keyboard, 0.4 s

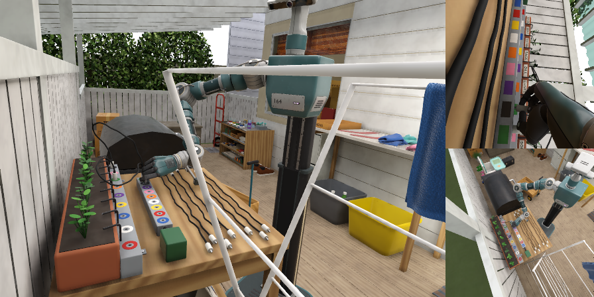R -276 377 946, -88 48 1, -16 -28 -95, 0, tips 11 39 104, 19 59 107, 6 45 63, -10 43 56, -22 42 51. Base. Camera 421, 2 25 97, 100 -6 0

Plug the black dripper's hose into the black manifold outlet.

> a2 f5 k5 e2 index 1 -1 0 B 0 0 -0.1
